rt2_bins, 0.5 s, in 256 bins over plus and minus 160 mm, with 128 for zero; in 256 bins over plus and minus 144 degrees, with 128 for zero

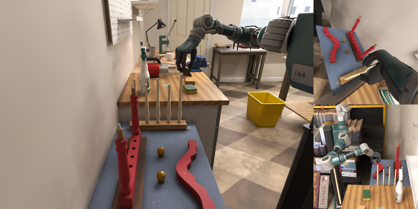R 315 -381 1096, 6 1 -100, 90 44 6, 31, tips 15 24 124, 24 69 126, 6 70 125, -10 40 66, -21 39 60. Base. Camera 653 389 1295, -23 -88 -41, -97 25 -1

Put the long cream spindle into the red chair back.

0 143 117 112 128 128 128 173 128 128 128 128 128 128 128 128 128 128 128 128 128 128 128 128 128 128
